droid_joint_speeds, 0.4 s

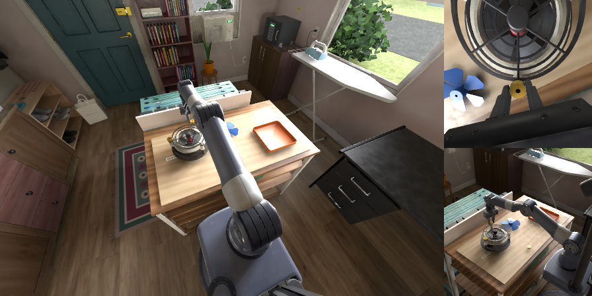R joints -3 76 19 0 85 -164, 737 33 166, -1 0 -100, 22 97 0, 28. Torso joints 578. Base. Head -22 52. Camera 12 126 796, 57 -23 -79, -37 -93 0

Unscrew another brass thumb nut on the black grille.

[0.00, -0.01, 0.01, 0.00, -0.01, -0.01, 0.64, 0.000, 0.000, 0.000, 0.000, 0.00, 0.00]
